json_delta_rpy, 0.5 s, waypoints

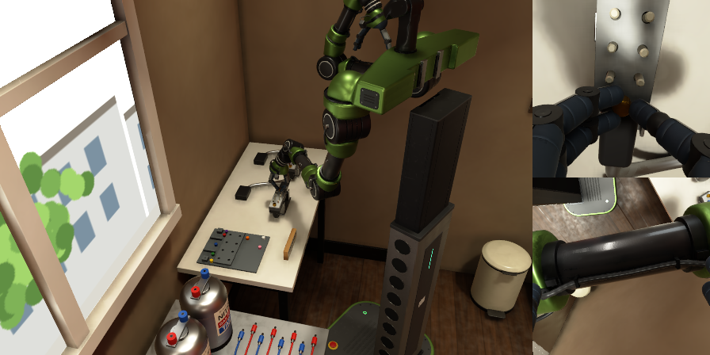R 276 -198 1626, 0 0 -100, 100 0 0, 126, tips 0 -75 146, 12 74 147, -12 74 147. L 580 25 954, -2 -1 -100, 87 49 -3, 5, tips 0 15 145, 12 -7 146, -12 -7 146. Base. Camera -663 1274 2261, 60 -56 -58, -71 -70 -5

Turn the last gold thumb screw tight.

{"right": {"position": {"x": -0.5, "y": 0.1, "z": 0.1}, "rotation": {"roll": 0.0, "pitch": -0.1, "yaw": 0.0}}, "left": {"position": {"x": 0.1, "y": 0.4, "z": 2.2}, "rotation": {"roll": 0.2, "pitch": 0.2, "yaw": 53.2}, "grip": 0.09, "thumb": {"thumb_x": 0.0, "thumb_y": 3.6, "thumb_z": 0.1}, "index": {"index_x": 0.0, "index_y": -3.4, "index_z": -0.1}, "middle": {"middle_x": 0.0, "middle_y": -3.8, "middle_z": 0.2}}, "base": {"forward": 0.1, "left": 0.2, "turn_left": 0.0}}
